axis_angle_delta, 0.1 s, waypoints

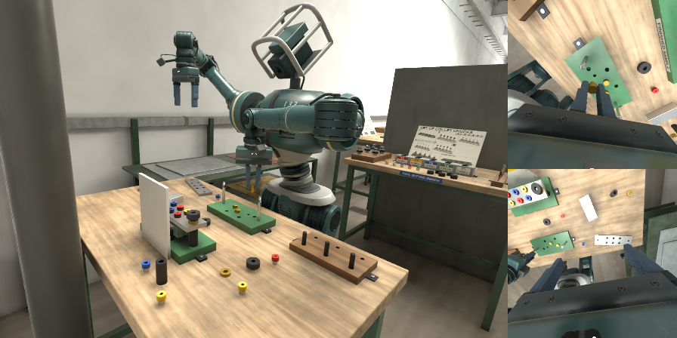R 324 -263 376, 0 0 -100, 0 -100 0, 110. L 269 52 138, -4 -2 -100, 70 -71 -1, 17. Base. Camera 854 651 402, -68 -69 -25, -72 69 5

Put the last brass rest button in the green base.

right position: 0.0 0.0 0.0; rotation: 0.98 -0.18 0.02 0.1
left position: -0.5 -2.0 -4.2; rotation: -0.82 0.58 0.00 3.2; gripper: 0.0
base: -0.1 0.0 0.0
